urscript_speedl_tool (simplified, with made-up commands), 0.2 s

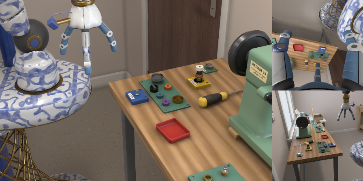R -143 502 992, 0 100 0, -8 0 100, 142, tips 0 -82 147, 71 41 147, -71 41 147. Base. Camera 738, -1 53 85, 100 3 0

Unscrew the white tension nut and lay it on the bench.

speedl(in_tool([-0.041, 0.021, 0.005, 0.00, 0.00, 0.57]), a=5)
rq_move(0)
set_thumb([0.000, 0.020, 0.000])
set_index([-0.015, -0.010, 0.000])
set_middle([0.015, -0.010, 0.000])
set_base([0.000, 0.000, 0.00])
